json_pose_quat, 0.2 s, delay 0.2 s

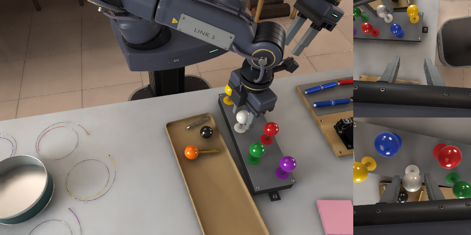R 522 -34 83, -1 0 -100, 99 10 -1, 45. L 430 136 185, 8 -47 -88, -97 17 -18, 45. Camera 870 -350 664, -56 22 -80, 37 93 0
{"right": {"position": [0.522, -0.034, 0.083], "rotation": [0.002, -0.670, -0.742, 0.001], "gripper": 0.045}, "left": {"position": [0.430, 0.136, 0.185], "rotation": [0.117, 0.606, -0.757, 0.214], "gripper": 0.045}}

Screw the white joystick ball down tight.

{"right": {"position": [0.522, -0.033, 0.082], "rotation": [0.003, -0.279, -0.960, -0.001]}}
